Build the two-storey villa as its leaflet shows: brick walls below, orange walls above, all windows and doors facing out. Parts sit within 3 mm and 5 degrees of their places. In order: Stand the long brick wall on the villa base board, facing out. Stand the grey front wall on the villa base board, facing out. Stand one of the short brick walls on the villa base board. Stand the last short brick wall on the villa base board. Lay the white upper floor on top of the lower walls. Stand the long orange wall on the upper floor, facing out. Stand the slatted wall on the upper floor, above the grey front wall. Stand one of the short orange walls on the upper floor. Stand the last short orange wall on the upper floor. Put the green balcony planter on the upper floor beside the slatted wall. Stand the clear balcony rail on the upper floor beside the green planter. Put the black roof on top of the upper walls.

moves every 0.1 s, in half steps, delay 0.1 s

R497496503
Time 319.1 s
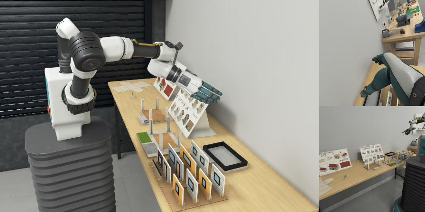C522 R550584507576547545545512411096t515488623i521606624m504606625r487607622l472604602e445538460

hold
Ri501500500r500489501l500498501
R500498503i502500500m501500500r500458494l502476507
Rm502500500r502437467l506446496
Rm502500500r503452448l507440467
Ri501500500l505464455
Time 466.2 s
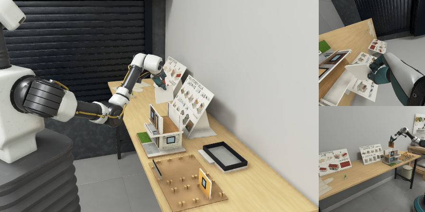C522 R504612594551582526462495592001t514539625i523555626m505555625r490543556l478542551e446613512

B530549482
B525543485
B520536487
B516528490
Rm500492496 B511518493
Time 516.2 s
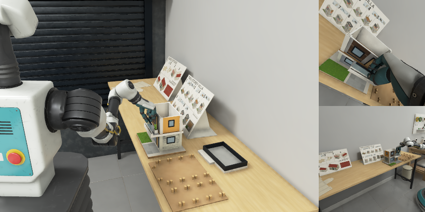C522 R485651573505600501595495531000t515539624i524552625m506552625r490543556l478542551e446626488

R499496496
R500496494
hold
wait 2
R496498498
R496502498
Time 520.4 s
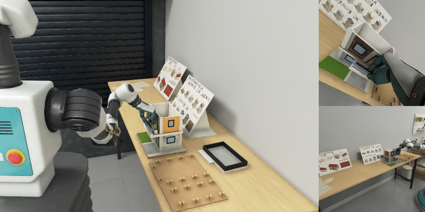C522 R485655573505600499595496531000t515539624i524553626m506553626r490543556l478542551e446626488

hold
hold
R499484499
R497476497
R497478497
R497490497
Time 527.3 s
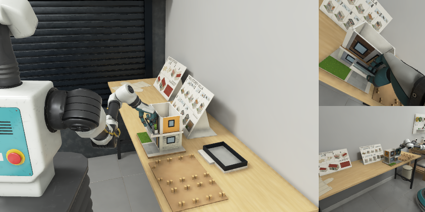C522 R485656573505600500594495532013t515532624i524560626m507559625r490542559l478540554e446627487

R500492497r500500504l500500503
R500488497r500500502l500500502
R499482496r500500502
R497474497m499502500
R497468497r500500502l501500501
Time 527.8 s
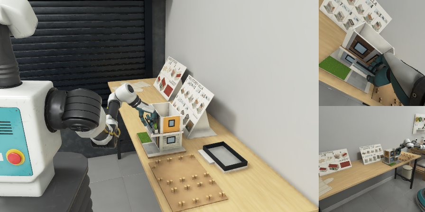C522 R485655573506600500594495532013t515532624i524561626m507561625r490541564l478539559e446627487

R497466500t500494500i500505500m499508500r500499501
R496462498i500506500m500508500r500499501
R497454497m501505500
R509436497504502502500
R526422498507504504500m500499500
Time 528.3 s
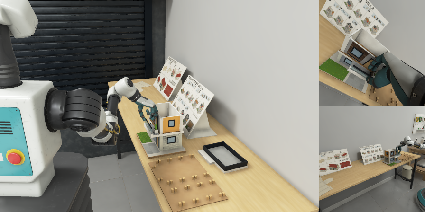C522 R485646573506600500594495532026t515527624i524567626m506569625r490540566l479539560e446625489

R554430498515506507500m500499500
R578452500518506510500
R592468501522504512500
R590468502524504510500
R569472500518504507500
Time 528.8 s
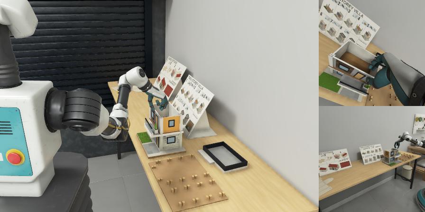C522 R499633573499599513596498528026t515527624i524567626m506568625r490540566l479539560e458622491

R544476497513502505500
R518486499
R503494497
hold
hold
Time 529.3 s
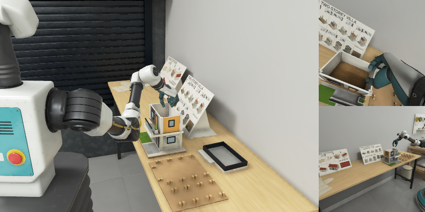C522 R510629574495597522596499526026t515527624i524567626m506568625r490540566l479539560e467621489

hold
hold
B500499500
B503491500
B507477500
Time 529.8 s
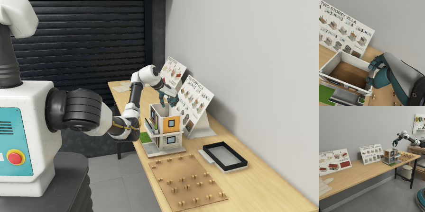C522 R510629574495597522596499526026t515527624i524567626m506568625r490540566l479539560e467621489

B511463500
B513453500
B515448500
B514449501
B512457501
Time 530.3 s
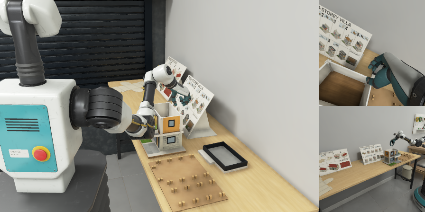C522 R529629579495597522597499526026t515527624i524567626m506568625r490540566l479539560e486621494

B508470500
B505485500
hold
hold
hold
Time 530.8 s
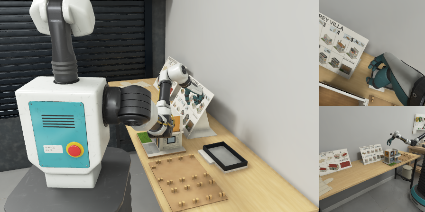C522 R542629583495597522596499526026t515527624i524567626m506568625r490540566l479539560e498621498

hold
hold
hold
hold
hold
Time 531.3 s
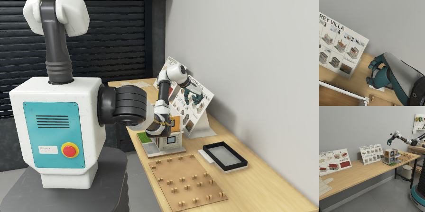C522 R542629583495597522596499526026t515527624i524567626m506568625r490540566l479539560e498621498

hold
hold
R509510497501498501500
R523528498501496501500
R538552497504494502500
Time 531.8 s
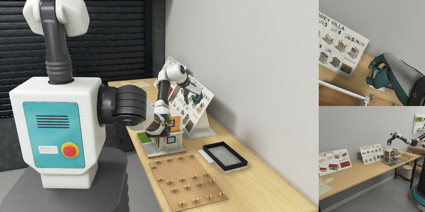C522 R542629583495597523596499527026t515527624i524567626m506568625r490540566l479539560e499621497

R548570493506492503500
R557578487507490504500
R560578482508490506500
R561576477510492504500
R563576470511494506500
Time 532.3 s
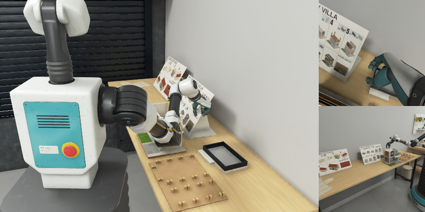C522 R555647581490596526594501534026t515527624i524567626m506568625r490540566l479539560e509627488

R564570466511494506500
R569564459513494507500
R570558452515496507500
R572552448515498507500
R575544442517500506500
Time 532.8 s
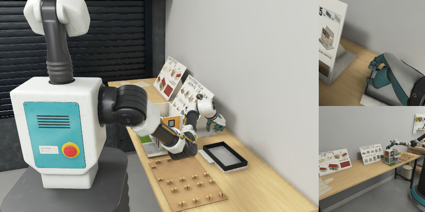C522 R572665573483592535592503539026t515527624i524567626m506568625r490540566l479539560e522631473

R578534440518500505500
R579524435518502505500
R576514438518504505500
R559502452517504503500
R542498466511502500500
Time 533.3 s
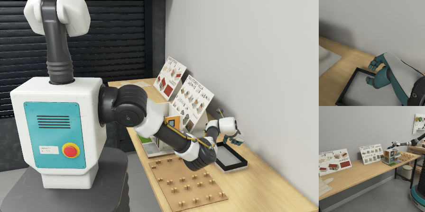C522 R591674559479585549592501538026t515527624i524567626m506568625r490540566l479539560e535628456

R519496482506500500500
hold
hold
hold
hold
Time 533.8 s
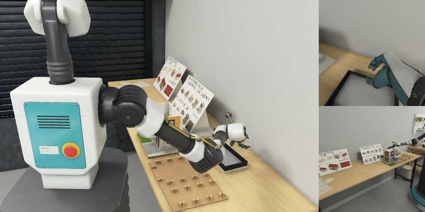C522 R597674555478582554593500538026t515527624i524567626m506568625r490540566l479539560e539626452

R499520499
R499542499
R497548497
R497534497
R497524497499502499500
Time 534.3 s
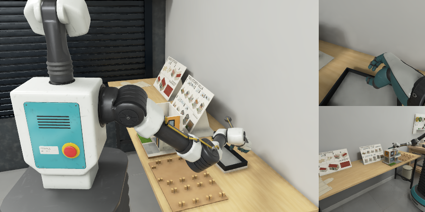C522 R597681555478582553593500538026t515527624i524567626m506568625r490540566l479539560e536628455

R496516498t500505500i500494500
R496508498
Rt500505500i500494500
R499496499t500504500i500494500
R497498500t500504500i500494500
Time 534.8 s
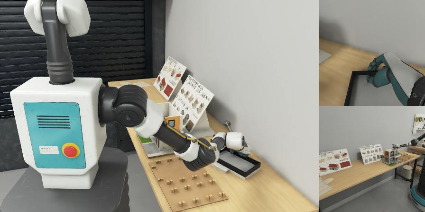C522 R597686554479582553593500537018t515531624i524561626m506568625r490540566l479539560e534629458

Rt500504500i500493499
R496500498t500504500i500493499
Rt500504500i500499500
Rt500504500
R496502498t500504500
